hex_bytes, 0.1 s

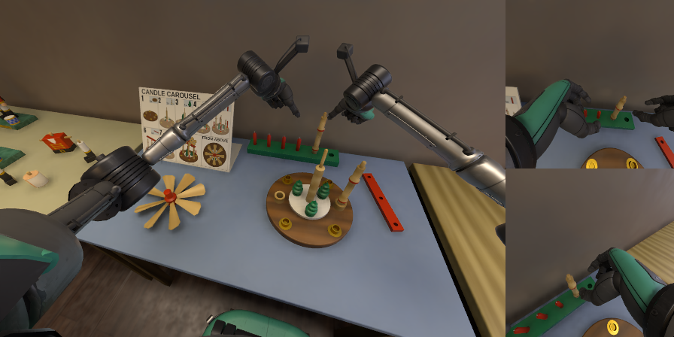R 256 311 518, -25 81 53, 92 2 40, 23, tips 15 20 124, 15 74 125, 6 43 75, -10 41 66, -22 39 60. L 118 288 524, 59 80 7, 12 -1 -99, 28, tips 15 -17 124, 15 -77 125, 6 -43 74, -10 -40 66, -22 -39 60. Base. Head 15 41. Camera 539, -2 72 69, 100 3 0

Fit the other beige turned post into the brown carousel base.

80E80986D800800800C16800800800800800800800800800800800800800800800800800800800800800B43800800800800800800800800800800800800800800800800800800800800
